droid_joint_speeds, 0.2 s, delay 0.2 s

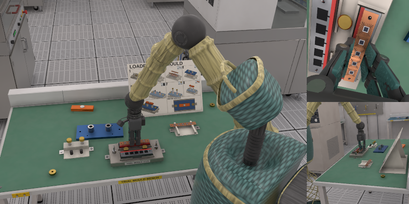R joints 143 -10 3 113 13 -29 -57, 674 -128 63, 0 0 -100, 81 -58 0, 24. Torso joints 614. Base. Camera -223 731 1122, 56 -61 -56, -73 -69 3

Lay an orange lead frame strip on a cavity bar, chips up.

[0.02, 0.00, 0.00, 0.00, 0.00, -0.01, 0.00, 0.68, 0.001, 0.000, 0.000, 0.00]
